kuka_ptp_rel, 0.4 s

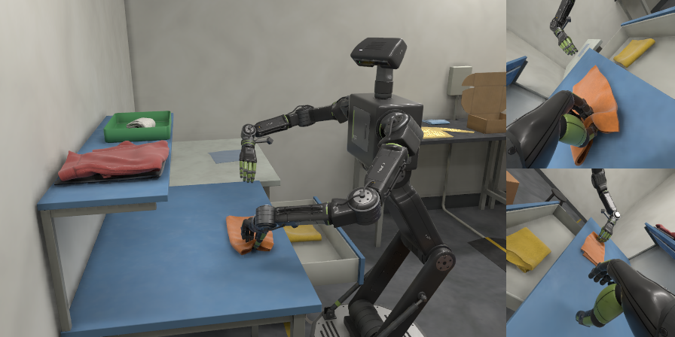R joints 55 63 -65 80 -56 66 89, 478 -308 914, 15 16 -98, 2 99 17, 67, tips 15 6 124, 21 88 125, 4 88 125, -13 88 122, -27 89 109. L joints 48 39 -59 69 110 -60 -90, 525 163 838, 16 -23 -96, 4 97 -23, 9, tips 16 -39 122, 21 -62 124, 4 -64 125, -12 -61 122, -27 -63 109. Torso joints 468. Base. Camera 725 1529 1574, -13 -94 -31, -99 15 -1

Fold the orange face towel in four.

R: GRIP(67.1)
L: PTP_REL {A1 0.01, A2 -0.02, A3 -0.01, A4 -0.05, A5 0.01, A6 -0.01, A7 -0.03}
L: GRIP(12.1)
L: SET_thumb({thumb_x -0.1, thumb_y 1.0, thumb_z 0.5})
L: SET_ring({ring_x -0.1, ring_y 2.7, ring_z 0.0})
L: SET_little({little_x 0.0, little_y 2.5, little_z 0.0})
